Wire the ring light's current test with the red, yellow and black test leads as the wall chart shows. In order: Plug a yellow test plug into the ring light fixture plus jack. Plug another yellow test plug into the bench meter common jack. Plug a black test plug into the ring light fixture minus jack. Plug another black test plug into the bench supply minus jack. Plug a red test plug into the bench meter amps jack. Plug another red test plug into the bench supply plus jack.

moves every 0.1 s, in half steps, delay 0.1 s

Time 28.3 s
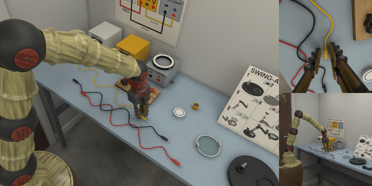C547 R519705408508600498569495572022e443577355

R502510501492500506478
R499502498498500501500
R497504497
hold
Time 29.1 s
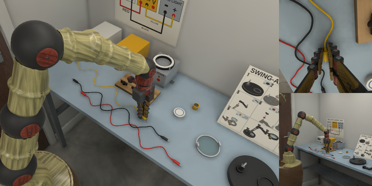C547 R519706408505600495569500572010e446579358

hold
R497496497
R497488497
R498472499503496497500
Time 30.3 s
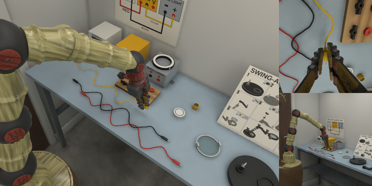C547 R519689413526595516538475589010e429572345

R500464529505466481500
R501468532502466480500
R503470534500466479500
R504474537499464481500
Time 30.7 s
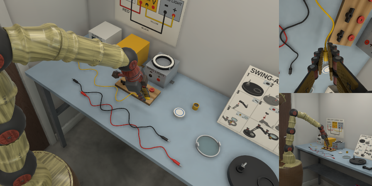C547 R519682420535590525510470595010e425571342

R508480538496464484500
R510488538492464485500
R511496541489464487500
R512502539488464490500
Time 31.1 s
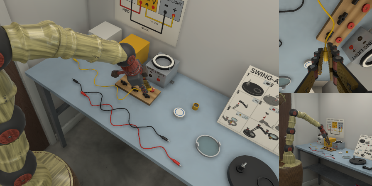C547 R521680428537588529485475596010e427572345

R512508537485464494500
R514516533483464495500
R513524529482466497500
R512528524483466501500
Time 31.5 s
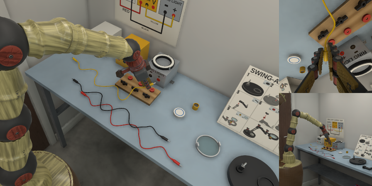C547 R524684436533591527457489590010e434574352

R511530522482466503500
R513530520480466505500
R513530520479468509500
R515528521480468511500
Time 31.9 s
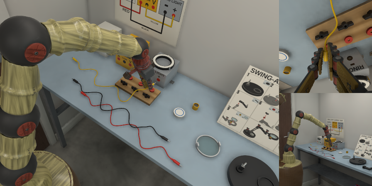C547 R527691441523595520437498578010e443579361

R516526523480468511500
R516520523482470514500
R514512523482472514500
R512504516486480513500
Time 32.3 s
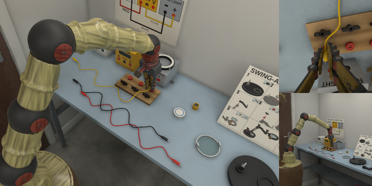C547 R530696446511599511423501564010e454587372

R507500510491486510500
hold
R498496499498498501500
hold
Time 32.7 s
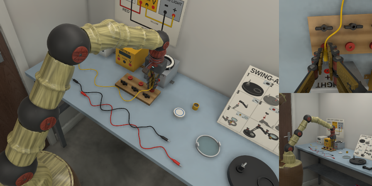C547 R532696448504600506418500557010e457590375

hold
hold
hold
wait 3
R499494502500498500500
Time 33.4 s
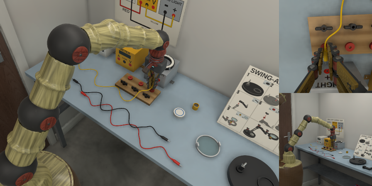C547 R532696448504600505418500557010e457590375

R498494506
R500494508500496500500
R502498509
R504496507
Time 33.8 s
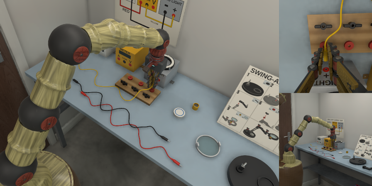C547 R532696450504600505416500555010e458591377

R504496507
R504496507
R504498507
R504496507
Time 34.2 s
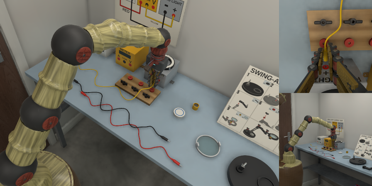C547 R534696451504600505416500555010e459592378

R506496508
R504496507
R504498507
R504496507
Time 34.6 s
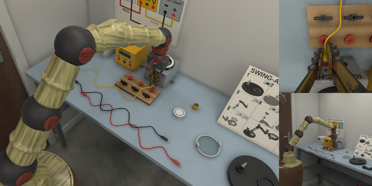C547 R535696454504600505416500555010e460594379

R506496508502500499500
R506496510
R506494510
R506494510502500499500
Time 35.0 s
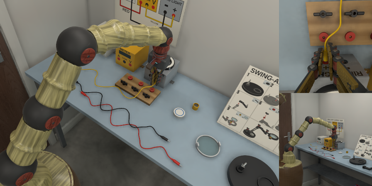C547 R536696455504600505416500555010e461595381

R507494512505500497500
R509494513
R509494513
R509494513
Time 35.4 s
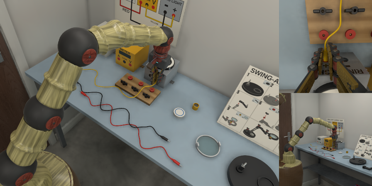C547 R537696456503600506416500555010e462596381

hold
hold
R504494507
R501494502503500497500
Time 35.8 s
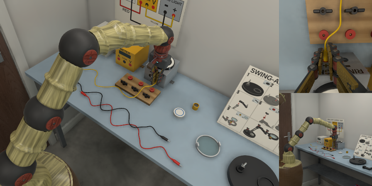C547 R537696456503600505416500555010e463597382

R499494498502500499500
R495494495
hold
R495494495500500500500
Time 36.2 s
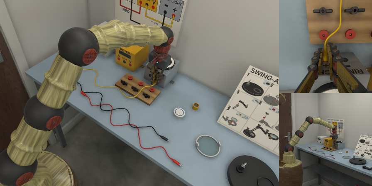C547 R537696456504600506416500555010e462595381

hold
hold
R495494496500500500512
R497494497
hold
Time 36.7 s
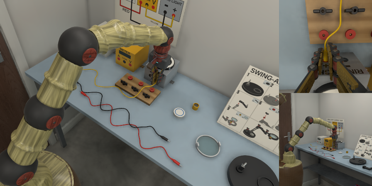C547 R537696456504600506416500555010e462595381

hold
hold
hold
hold
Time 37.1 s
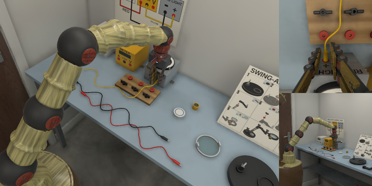C547 R536696455504600506416500555022e462595381

hold
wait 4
R497496497
hold
hold
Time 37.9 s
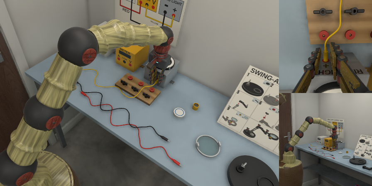C547 R536696455504600506416500555022e461595381

hold
R490486493
R475474485
R448462485507494498500
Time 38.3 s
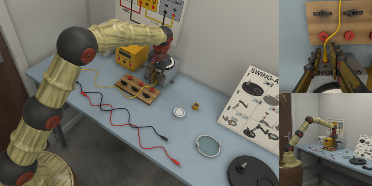C547 R533693454504600506416500555022e459593379

R426458491512488493500
R408458503519482491500
R401464514522476489510
R400472522522472488500
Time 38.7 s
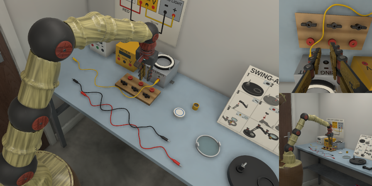C547 R517686455508598519410499544022e444582368

R401478528522472488500
R400484532522472488500
R401486532520470487500
R401490534519470485500
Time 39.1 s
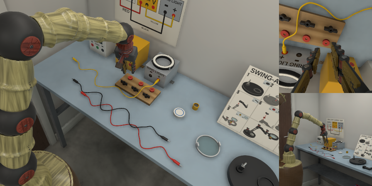C547 R493683463513592538403505522032e431575359

R402492537519470485500
R402494537517470484500
R403496535516468482500
R402498537514468481500
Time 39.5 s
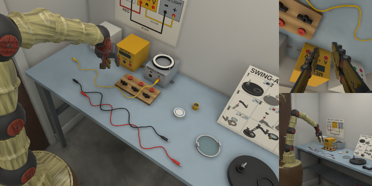C547 R473682471516585551402518502032e422573353

R402502537511468482500
R402506537509468482500
R403508535507466481500
R401510532504466480500
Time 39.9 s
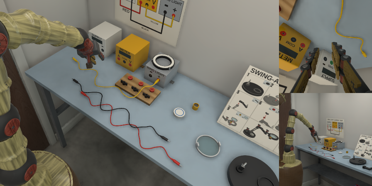C547 R455684478515580558406530483032e418573352

R401514532501466482500
R401520532500464484500
R404526531498464485500
R415530528496466484500
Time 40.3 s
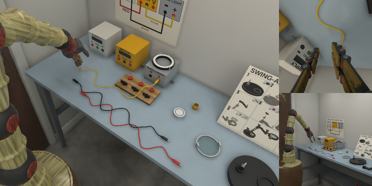C547 R434689485511578561418542461032e415574357

R428534526494468486500
R452530522494474490500
R475524516495482496500
R490510506498490499500
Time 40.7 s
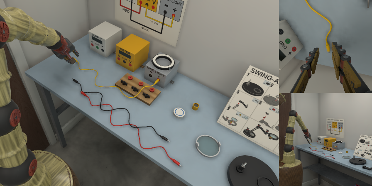C547 R424695490506580559430546445032e413576365

hold
hold
R501496498500500500500
hold
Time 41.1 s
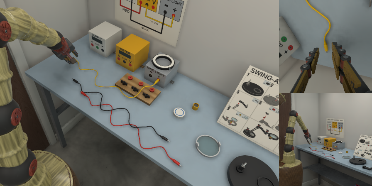C547 R423696491505580559431546443032e413576366

hold
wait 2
R501496496
R503496497
hold
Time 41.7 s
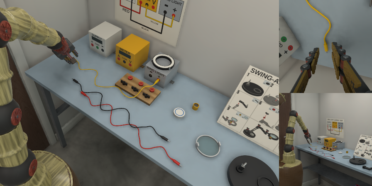C547 R423696491505580559431546443032e414576366

R501494496
hold
hold
R502500507489500501490
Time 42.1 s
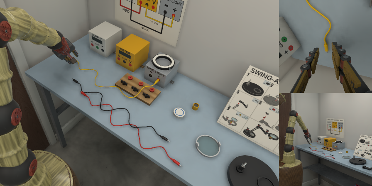C547 R423696490505580559431546444032e414576366

R504502516478498504500
R504506524472498504500
R502512523469498506500
R502516521467500505500
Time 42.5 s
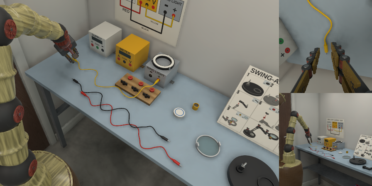C547 R424698495501590543431532435022e415580376

R503518519467500505500
R501520517467498505500
R500520515467498505500
R501518511470498504500
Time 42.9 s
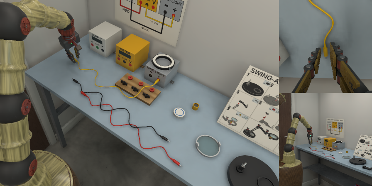C547 R424703499497598520430512429022e416588391

R502516507472498504500
R501510502482500503500
R500506500491500502478
R499502498
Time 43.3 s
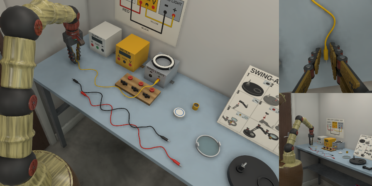C547 R424706501495600505431500428022e418594400

hold
hold
hold
R501500498
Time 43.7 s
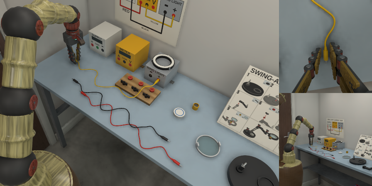C547 R424706501495600504431500428013e417595401

hold
hold
hold
R501490496
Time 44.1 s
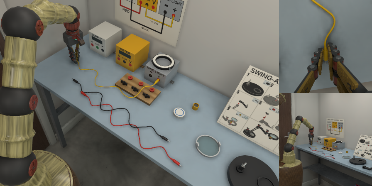C547 R424706501495600505431500428010e417595401

R503480497
R505462497507504498500
R508448494516508496500
R515442492524514494500
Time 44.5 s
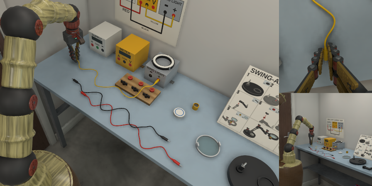C547 R425702501496600508429503429010e417591396

R522442489529518494500
R528446489531522494500
R532450488532522497500
R538456484532522499500
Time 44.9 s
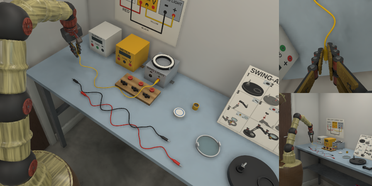C547 R430689499503595531420521444010e417582380

R543460481531524500500
R547464480531526502500
R549470481528526504500
R550476479527526506500
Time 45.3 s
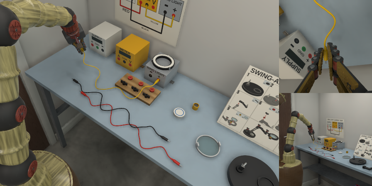C547 R440682495509586550411530465010e417576367

R552480477527528508500
R553484475524530511500
R553486475518530516500
R555492474514530518500
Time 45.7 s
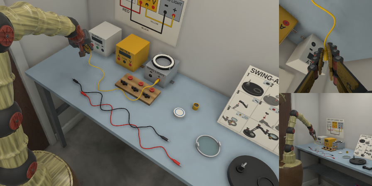C547 R449680491514578561405528486010e418574359

R555496476507530521500
R555500474500530523500
R555504474493530523500
R553510473488530521500
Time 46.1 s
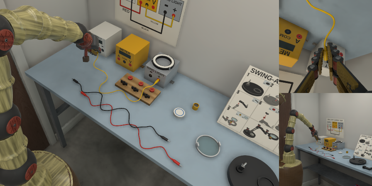C547 R461680486515578561401513509010e421574358

R551512475484528520500
R549518474479526521500
R548524476478526519500
R545530480474526518500
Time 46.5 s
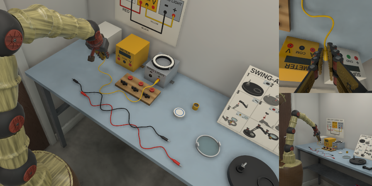C547 R471684481513587547404499527010e425576363

R544532483473524515500
R542536491473522515500
R540536497471522513500
R535530508470520510500
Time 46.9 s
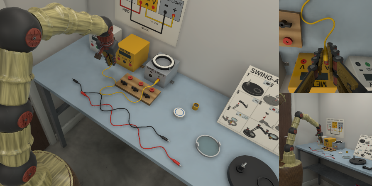C547 R481693479508597525411496546010e433582375

R531522517473520509500
R522512517477514508500
R514504510484508506500
R505496504491504502500
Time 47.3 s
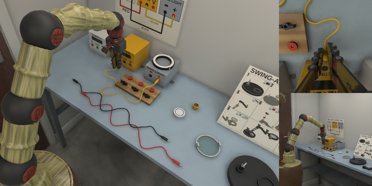C547 R486696482504600508417499555010e439591388

hold
hold
hold
hold
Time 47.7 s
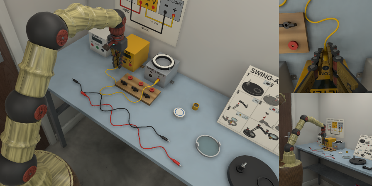C547 R486696483504600505417500556010e439591389

hold
R501498498
R501498498
hold
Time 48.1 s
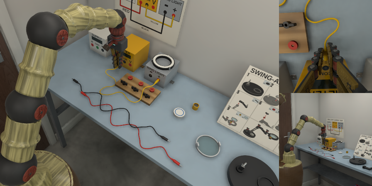C547 R486696483504600505417500556010e439591390

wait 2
R504496499
R508496502502498501500
R509496505
R509496507
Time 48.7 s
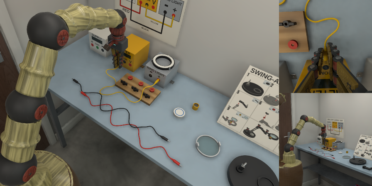C547 R487696484504600506417500555010e440592390

R507496506
R507498506
R507498506
R507496506
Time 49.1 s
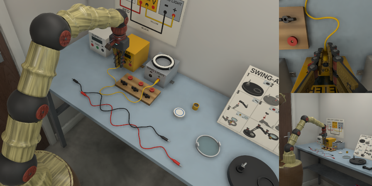C547 R489697485504600506417500555010e441593392

R506494508
R507496510
R508498508502500499500
R508498508
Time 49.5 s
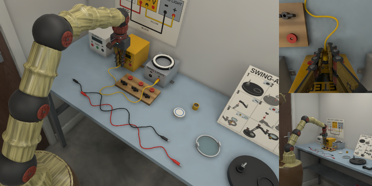C547 R490696487504600506417500556010e442594393

R509496511
R511496513505500497500
R511496513505500497500
R509496511
